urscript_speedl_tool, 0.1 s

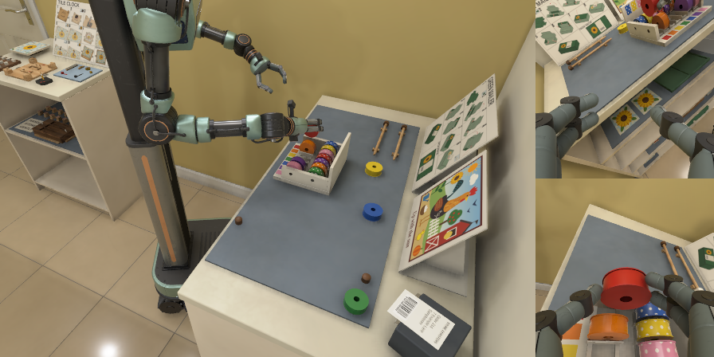R 143 657 1024, 55 46 69, 83 -41 -39, 47, tips 0 -32 145, 12 30 146, -12 34 146. L 37 661 1358, 62 47 -63, -78 43 -46, 56, tips 0 37 146, 12 -36 147, -12 -36 147. Base. Camera 782, 0 66 76, 100 0 0

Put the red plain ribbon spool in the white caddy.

speedl(in_tool([-0.086, -0.049, 0.043, 0.03, 0.16, 0.02]), a=5) # right
rq_move(190) # right
set_thumb([0.000, 0.000, 0.000]) # right
set_index([0.000, 0.000, 0.000]) # right
set_middle([0.000, 0.000, 0.000]) # right
speedl(in_tool([0.000, 0.000, 0.000, 0.00, 0.00, 0.00]), a=5) # left
rq_move(143) # left
set_thumb([0.000, 0.000, 0.000]) # left
set_index([0.000, 0.000, 0.000]) # left
set_middle([0.000, 0.000, 0.000]) # left
set_base([0.000, 0.000, 0.00])
